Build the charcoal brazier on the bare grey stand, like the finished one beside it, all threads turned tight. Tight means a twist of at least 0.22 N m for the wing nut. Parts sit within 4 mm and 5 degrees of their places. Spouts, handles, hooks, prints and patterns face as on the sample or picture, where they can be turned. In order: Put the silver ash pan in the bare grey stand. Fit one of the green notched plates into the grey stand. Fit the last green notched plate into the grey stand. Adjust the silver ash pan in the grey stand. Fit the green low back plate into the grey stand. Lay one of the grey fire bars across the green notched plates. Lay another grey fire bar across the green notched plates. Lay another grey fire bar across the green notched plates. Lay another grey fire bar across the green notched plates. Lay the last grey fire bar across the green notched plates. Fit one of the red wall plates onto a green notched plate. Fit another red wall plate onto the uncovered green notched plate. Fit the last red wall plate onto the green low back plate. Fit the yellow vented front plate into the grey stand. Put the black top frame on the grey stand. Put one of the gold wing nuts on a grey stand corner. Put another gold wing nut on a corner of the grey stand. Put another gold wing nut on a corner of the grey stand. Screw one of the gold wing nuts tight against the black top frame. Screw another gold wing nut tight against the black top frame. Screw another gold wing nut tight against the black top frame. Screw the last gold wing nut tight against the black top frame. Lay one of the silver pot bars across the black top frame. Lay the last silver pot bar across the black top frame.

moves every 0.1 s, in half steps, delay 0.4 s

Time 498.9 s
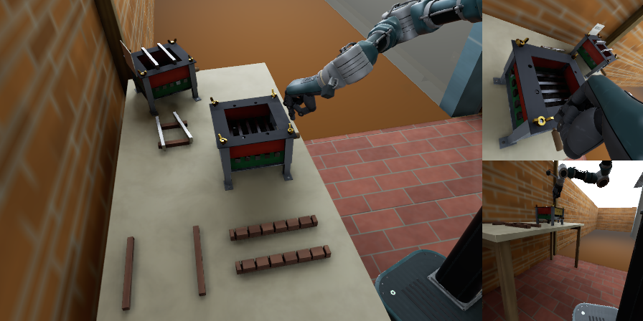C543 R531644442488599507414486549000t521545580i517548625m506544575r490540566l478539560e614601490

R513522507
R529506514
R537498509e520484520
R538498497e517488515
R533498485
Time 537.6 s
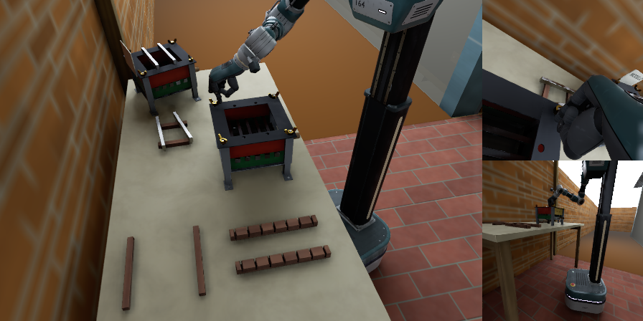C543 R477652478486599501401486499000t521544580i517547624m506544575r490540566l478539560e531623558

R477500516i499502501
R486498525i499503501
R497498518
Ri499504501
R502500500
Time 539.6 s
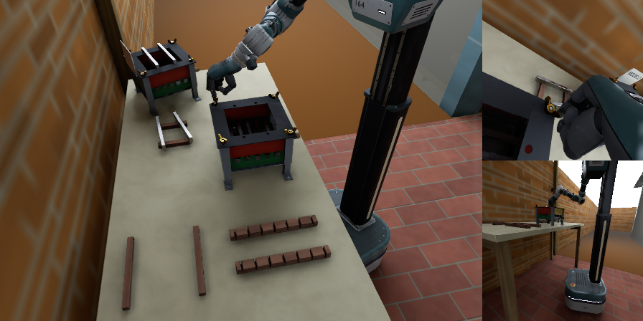C543 R476653482485599500401485499000t521544580i516557627m506544575r490540566l478539560e531620562

R470500470i500496499
R465500487i500497499
R468500503i500499500
R474498518i500502501e489484517
R486498527e494480528
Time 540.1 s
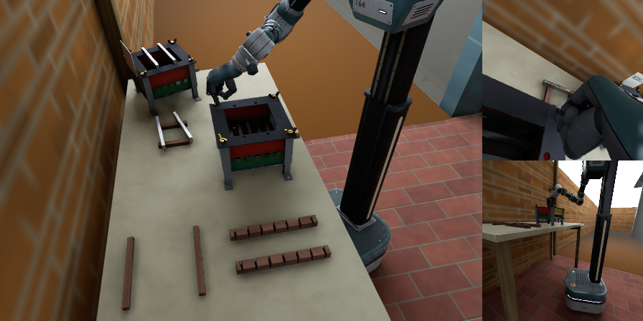C543 R475652475486599500401486499000t521544580i517546624m506544575r490540566l478539560e530624554

R500498530i499503501
R512500531i499504501
R524500528i499504501
R532500525
R539500513i499504501
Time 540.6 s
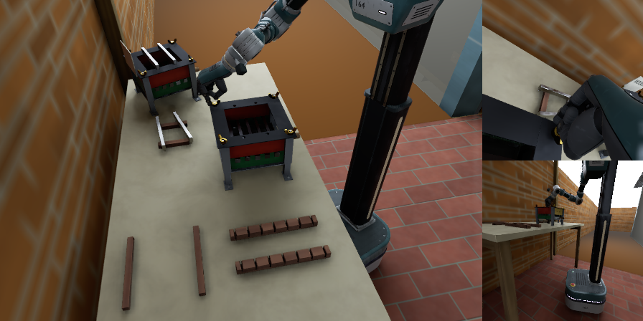C543 R468653477486599500401486499000t521544580i518544623m506544575r490540566l478539560e527622555

R538500497i499502501
R532500482
R522500472500500498500
R509500467i500499500
R495500463
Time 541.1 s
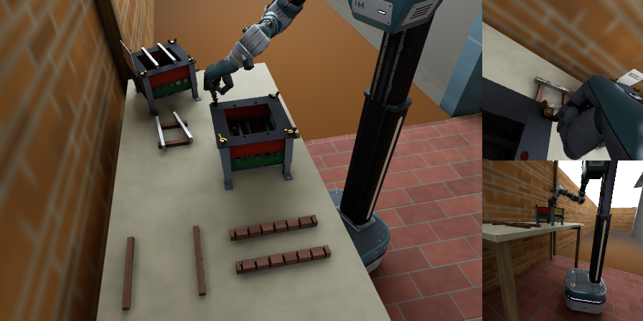C543 R474653483485599500401485499000t521544580i517549625m506544575r490540566l478539560e531620562

R483500466i500498499
R472498472i500498499
R467498485
R468500501i499502501
R475498516i499505502e491484517
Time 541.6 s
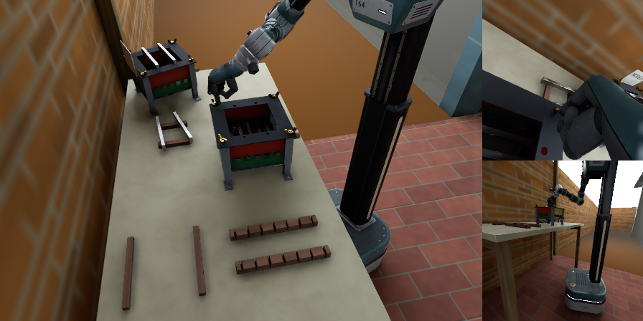C543 R476653476486599500401486499000t521544580i517549625m506544575r490540566l478539560e531624556

R486498525i499502501e496480528
R500500530i499504501
R511500533i499504501
R524500530i499503501
R530500525
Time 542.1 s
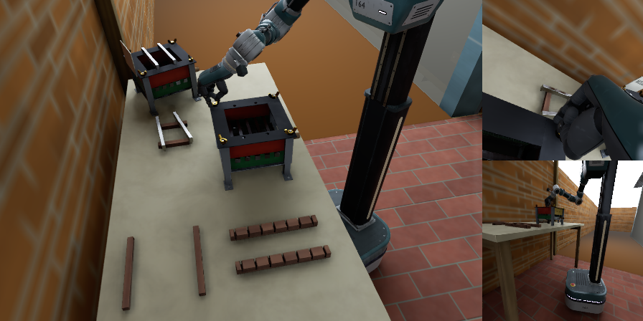C543 R468653475486599500401486499000t521544580i518545624m506544575r490540566l478539560e527623553

R523500514i500498499
Ri500497499
Ri501495499
Ri501492498
R506498498i501494498
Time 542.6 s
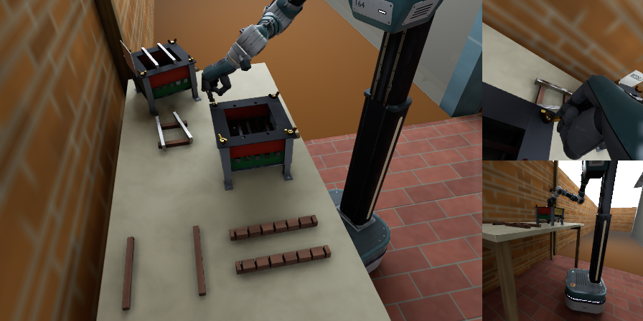C543 R471653483486599500401486499000t521544580i516553626m506544575r490540566l478539560e530620561

R512498499
R518498497i501496499
R522498496i501492497
R525498494i502489497
R520500496i502487496
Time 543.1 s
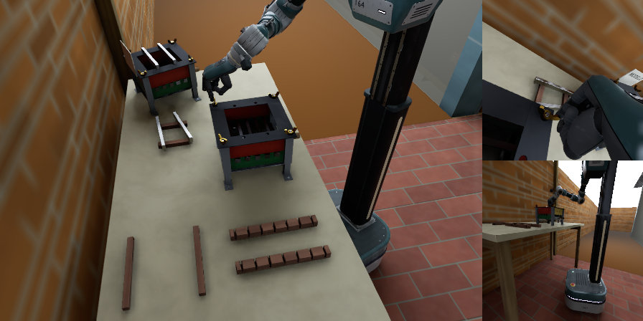C543 R472653483486599500401486499000t521544580i516553626m506544575r490540566l478539560e531620562

Ri502485495
Ri502483495
Ri503482494
R512500495500500500500i503481494
R515500491500506500500i503480493
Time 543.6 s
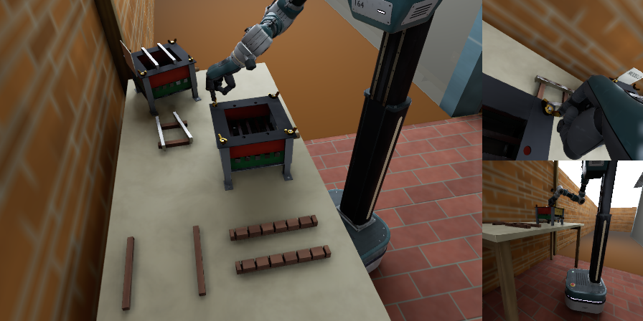C543 R474653483485599500401485499000t521544580i516558627m506544575r490540566l478539560e532620562

R517500487500514498500i504479493
R521500484500518498500i504479492
R524500480498518498500i503478492
R524500476498516498500i499479492
R524500476500514498500i502479493
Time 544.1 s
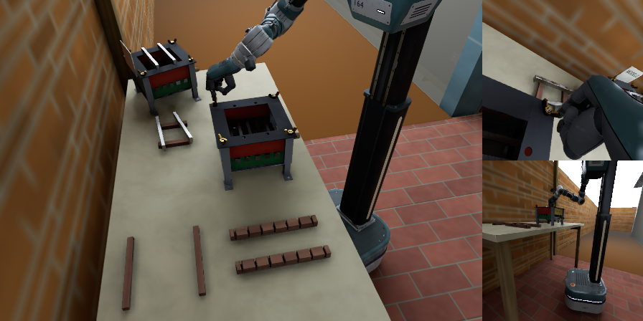C543 R475653483485599501401485503000t521544580i516556627m506544575r490540566l478539560e532621561

R524500476498510498500i500475490
R524500476498504498500
Ri501471489
R521498492498498500500i505471490
hold
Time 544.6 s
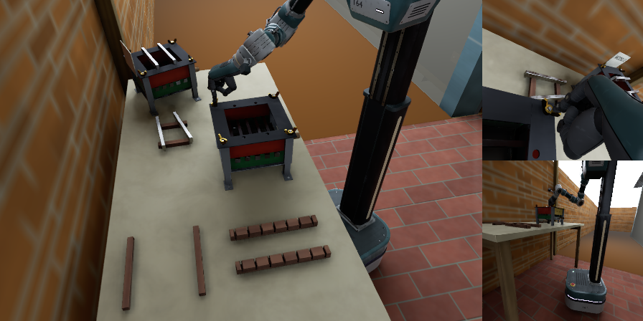C543 R476653482486599504403485520000t521544580i522559628m506544575r490540566l478539560e533627552

hold
Ri506470490
hold
R515500493
R494500504i506469490e487490509
R475500514e483484517
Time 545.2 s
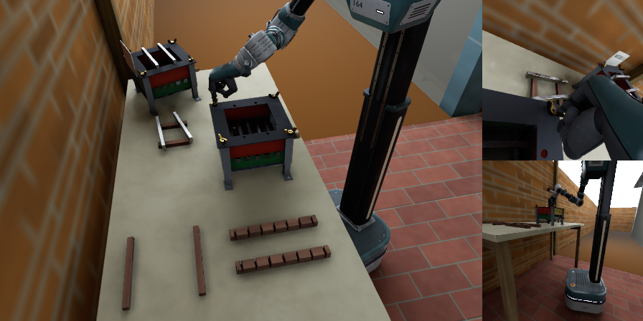C543 R476653480485599504404485522000t521544580i515563628m506544575r490540566l478539560e533628550

R483500515e491486517
R501500512i505479491
Ri505482491
R510500499i504485493
R517500493i504486493
R525500490i503487494
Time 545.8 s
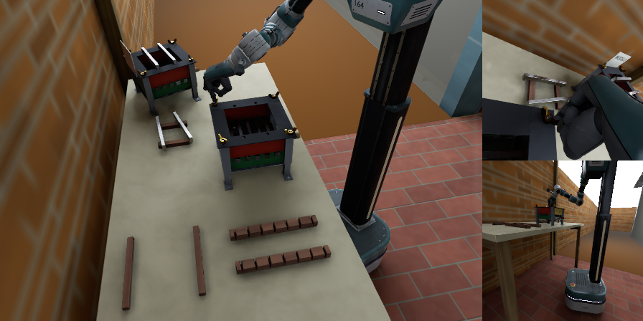C543 R472653482486599503403485521000t521544580i518545623m506544575r490540566l478539560e531626553

R529500486i503487494
R533500485i504484493
R535502483i504483492
R536502481
R534502483
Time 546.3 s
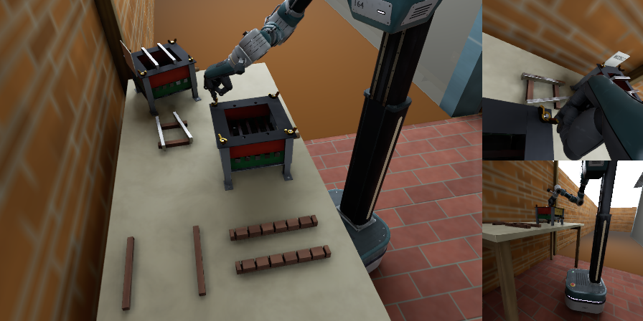C543 R473653483485599503404485522000t521544580i518545624m506544575r490540566l478539560e532626553

R527502484i505477491
R523504486i505474490
Ri506471489
Ri507470488
Ri507468487
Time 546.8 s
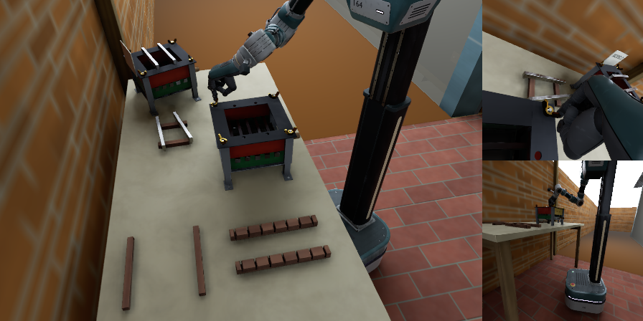C543 R476652482485599504404484523000t521544580i516558627m506544575r490540566l478539560e533627552

hold
hold
R506504495i507468487
R494500502
R492486503
